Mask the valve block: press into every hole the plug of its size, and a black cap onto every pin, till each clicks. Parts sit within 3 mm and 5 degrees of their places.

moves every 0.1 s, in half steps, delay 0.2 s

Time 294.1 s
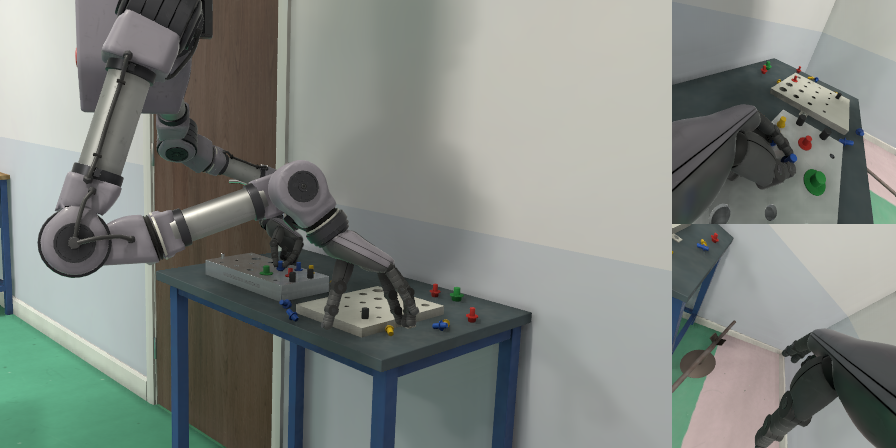C510 R518584519505598482596501529096t515488623i526605624m505606625r484606622l460602603e416555506 L471610713482565426402482508000t515464624i521442625m505456566r488459559l473461554e409534703

Lt500496499
hold
hold
L501500502
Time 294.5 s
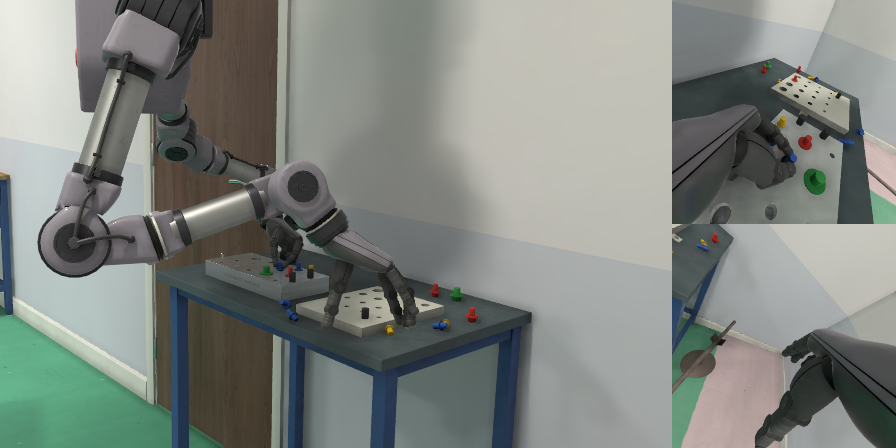C510 R518584519505598482596501529096t515488623i526605624m505606625r484606622l460602603e416555506 L471610713482565426402482508000t515464624i521442625m505456566r488459559l473461554e409534703

L502502503
L502504503
L502504503
L501502502
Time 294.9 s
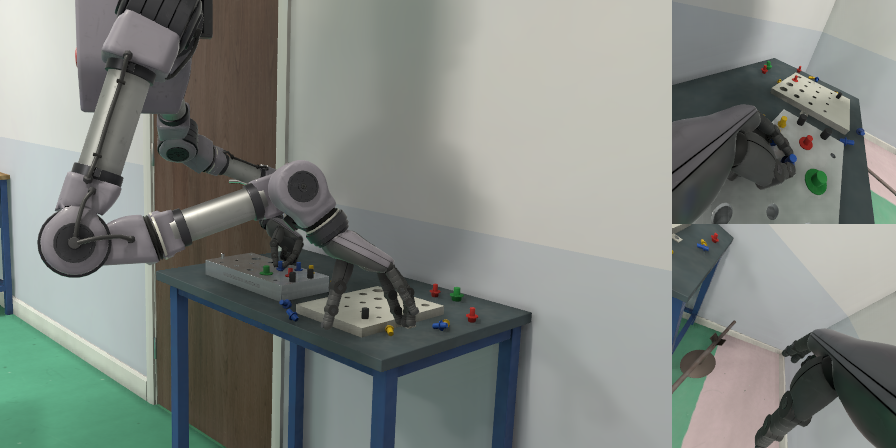C510 R518584519505598482596501529096t515488623i526605624m505606625r484606622l460602603e416555506 L471611713482565426402482508000t515464624i521442625m505456566r488459559l473461554e410534702

hold
Lt501494498i500506498
Lt501492498i499507498m500499499r500499499l500500499
L500502500t501494498i500505498
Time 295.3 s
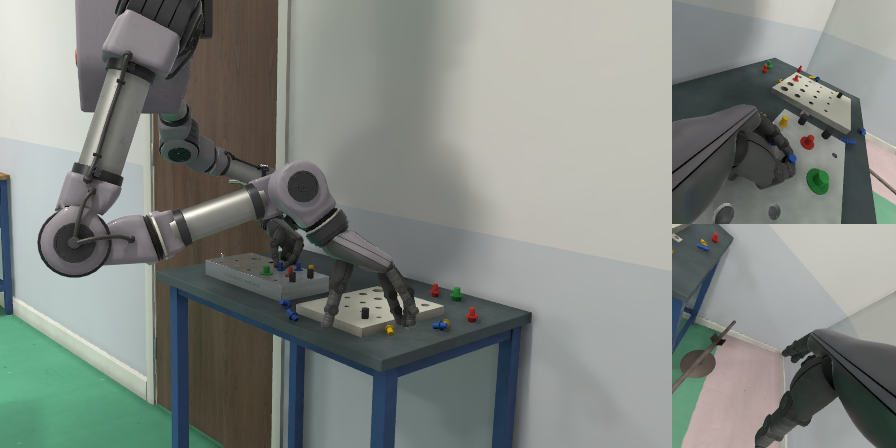C510 R518584519505598482596501529096t515488623i526605624m505606625r484606622l460602603e416555506 L472611713482565427402482508000t515464624i521442625m505456566r488459559l473461554e410534702

Lt500498500i500502500m500500499r500500499
L500504500t500501500i500499500m500501501r500501501l500500501
Lt500501500
Lt500501500i500499500
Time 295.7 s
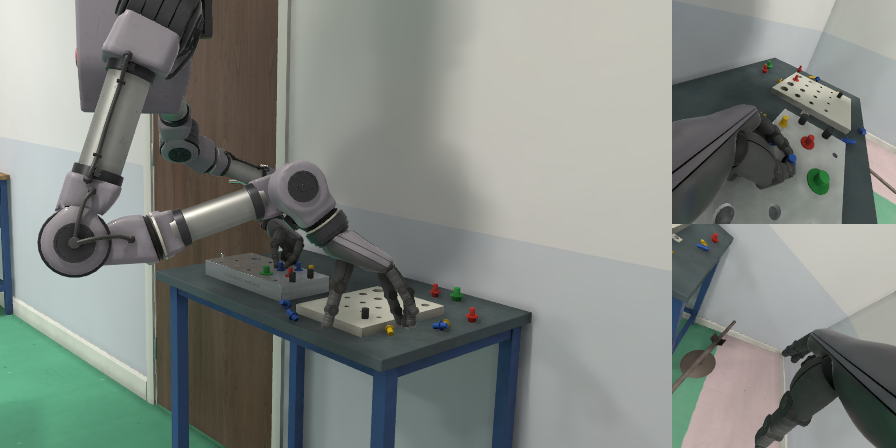C510 R518584519505598482596501529096t515488623i526605624m505606625r484606622l460602603e416555506 L472611714482566427402482508001t514465625i521441626m505456566r488459559l473461553e410534702

Lt500501500i500499500
L500498500t500503500i500497500
L500482500502506499500t501507500i501494500m500500502r500500502l500500502
L500466500508514497500m500500505r500501504l500500502
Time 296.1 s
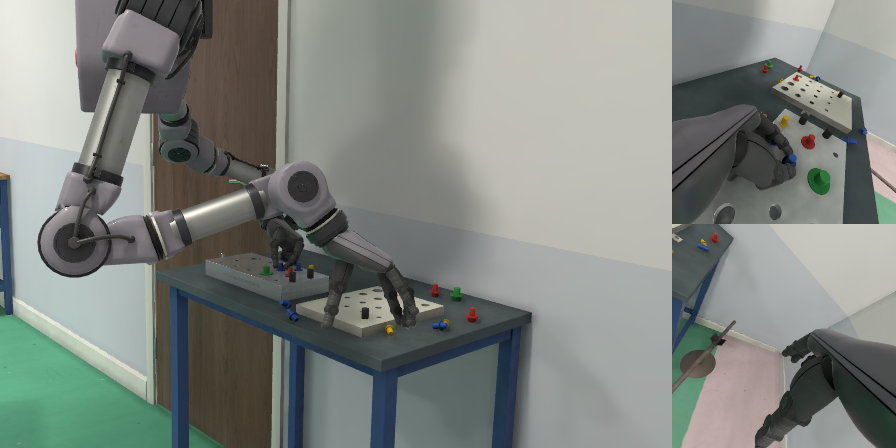C510 R518584519505598482596501529096t515488623i526605624m505606625r484606622l460602603e416555506 L472611714482566427402482508003t514466624i522440626m505457566r488459559l473461553e410534702

L500466500517528494500m500500506r500501505l500501505
L502478499526540488500r500501504
L502486496530548483500m500500503
L501490497532552480500
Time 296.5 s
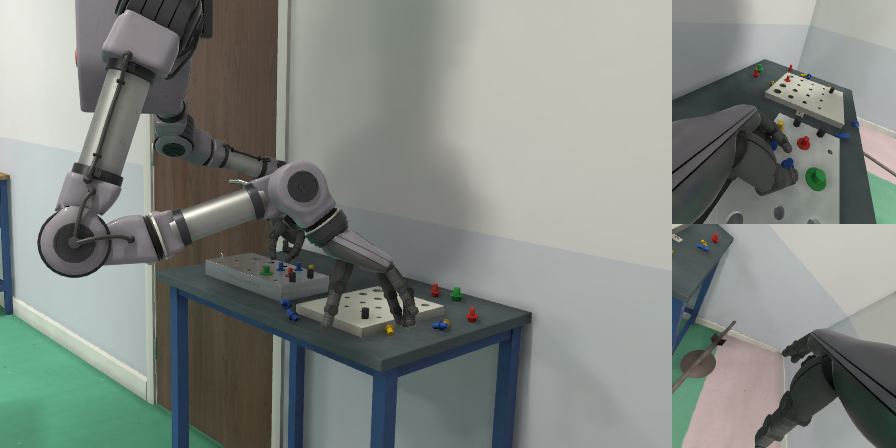C510 R518584519505598482596501529096t515488623i526605624m505606625r484606622l460602603e416555506 L471606714473575439404485524012t515472624i522435626m505457572r489460564l473462558e406531705

L499492498533554477500r500500501
L499492498529554474500
L497492499525554472500
L496492500523554469500
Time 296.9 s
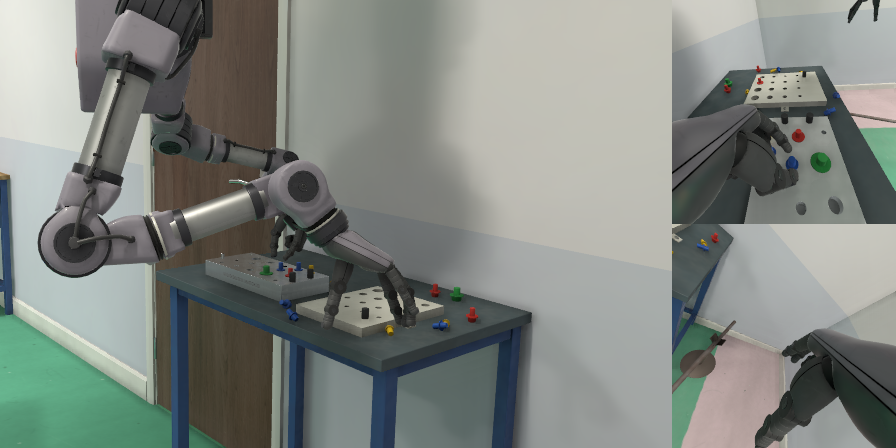C510 R518584519505598482596501529096t515488623i526605624m505606625r484606622l460602603e416555506 L471605715470590469417491555012t515473624i522435626m505457574r489460566l473462559e404530705

L494494499519552467500
L496496500515548467500
L496502500511540472500
L497508502507530481500
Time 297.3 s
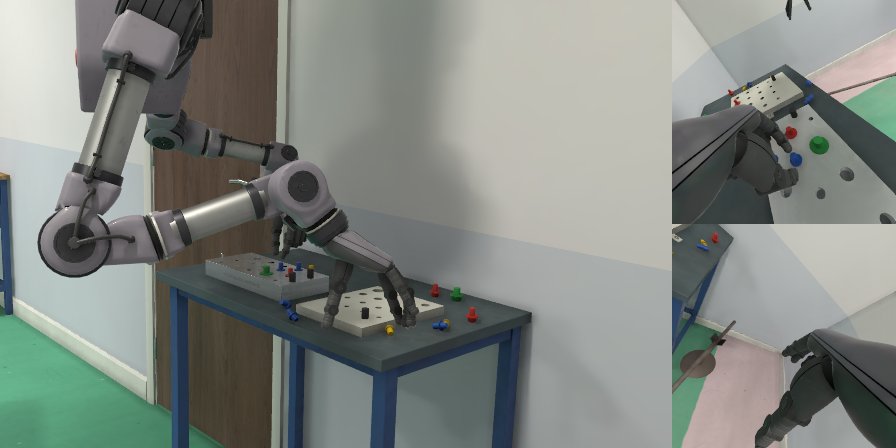C510 R518584519505598482596501529096t515488623i526605624m505606625r484606622l460602603e416555506 L471604716485598492442498581012t515473624i522435626m505457574r489460566l473462559e400526707

L497518499504514491500
L498526497
L496528493
L492532495
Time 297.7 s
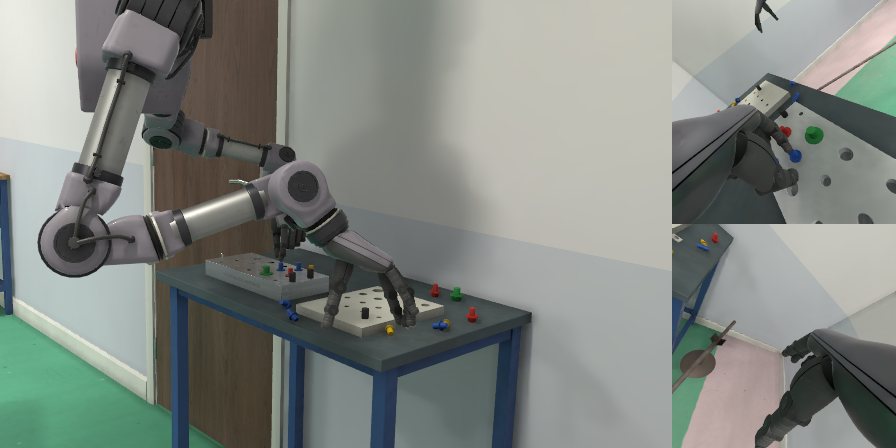C510 R518584519505598482596501529096t515488623i526605624m505606625r484606622l460602603e416555506 L471606716494600496453500588011t515473624i522436625m505457574r489460566l473462559e400528706

L491532496501500502500i500497501
Li501495502
Li501493503
L490528499
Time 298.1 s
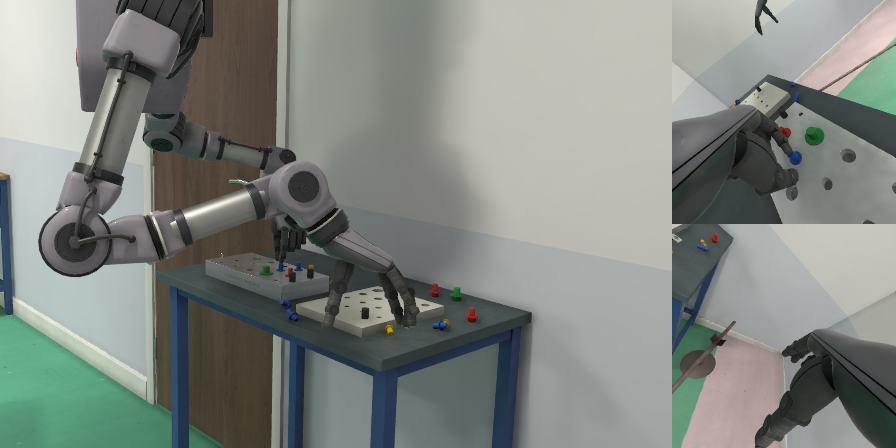C510 R518584520505598482596501529096t515488623i526605624m505606625r484606622l460602603e415555506 L471607715494600495454502589010t515473624i522438623m505457574r489460566l473462559e400529705

Li501492504
Li501491505
Li501490505
Li501489504
L490528499t500501500i501487503
L490512499t500503500i502484503
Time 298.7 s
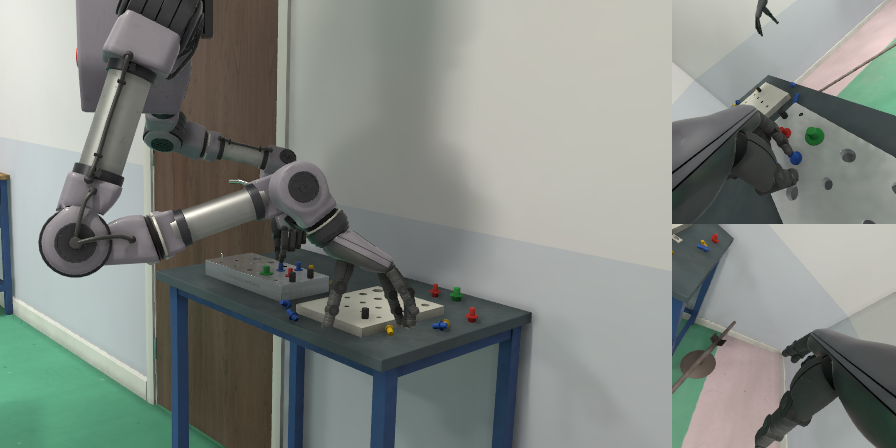C510 R518584520505598482596501529096t515488623i526605624m505606625r484606622l460602603e416555506 L471607715494600495454502589010t515473624i522438625m505457574r489460566l473462559e400528705

L495492496i502483503
L516474488504494500500i501484502
L545462481504490495500i500499500
L579476475505486492500i499508498
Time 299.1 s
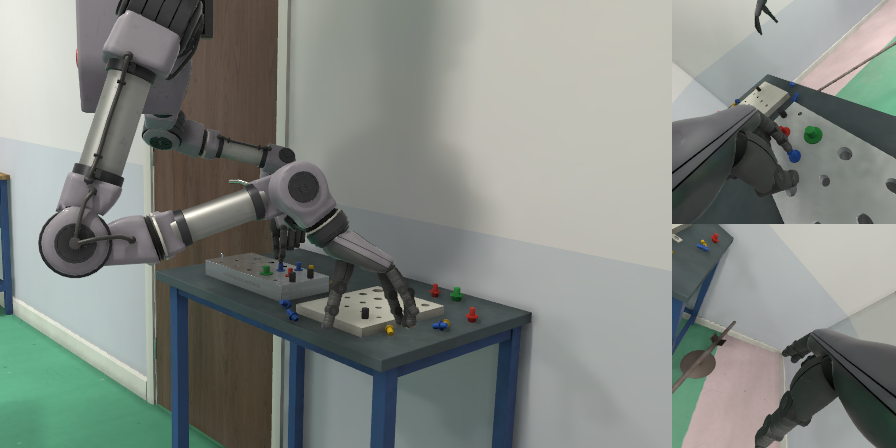C510 R517584519505598482596501529096t515488623i526605624m505606625r484606622l460602603e416556506 L471605715493600496453501588020t515475624i523423628m505457574r489460566l473462559e399526707

L603502465504482488500i499509498
L621518456506480487500i500506498
L622520457507478486500
L620518461509478487500i500501500
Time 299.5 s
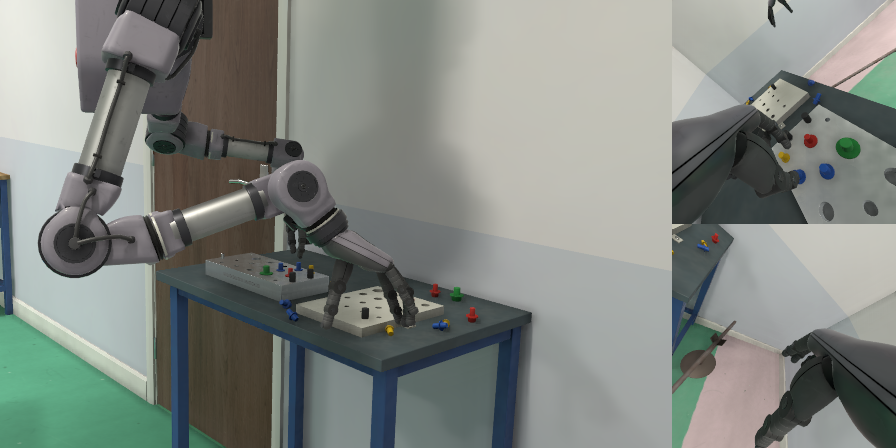C510 R518584519505598481596501529096t515488623i526605624m505606625r484606622l460602603e416556506 L488602709500600498444502583017t515476624i523430626m505457574r489460566l473462559e407536700

L617518461509480487500
L621520459509480487500
L622520457510478486500
L621520459511478488500
